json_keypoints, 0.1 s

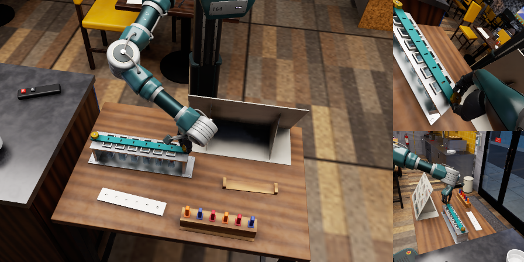R 435 -186 124, 0 0 -100, -99 -14 0, 19, tips 11 30 124, 25 63 125, 6 64 124, -10 41 58, -21 40 52. Base. Camera 1197 -328 1099, -64 15 -75, 19 98 4
{"arm": {"points": [435.6, -185.4, 244.3, 454.9, -182.9, 124.3, 416.1, -188.2, 124.3], "thumb": [11.2, 29.6, 123.8], "index": [24.6, 63.4, 124.8], "middle": [5.7, 64.3, 124.5], "ring": [-9.7, 41.2, 57.7], "little": [-21.3, 40.1, 52.4]}, "base": [0.0, 0.0, 0.000]}

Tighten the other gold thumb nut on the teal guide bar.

{"arm": {"points": [435.4, -185.5, 244.6, 446.4, -189.8, 124.6, 423.9, -181.3, 124.6], "thumb": [19.2, 47.6, 118.8], "index": [22.6, 56.4, 122.8], "middle": [5.5, 56.2, 121.5], "ring": [-9.8, 41.5, 57.2], "little": [-21.1, 40.8, 51.7]}}
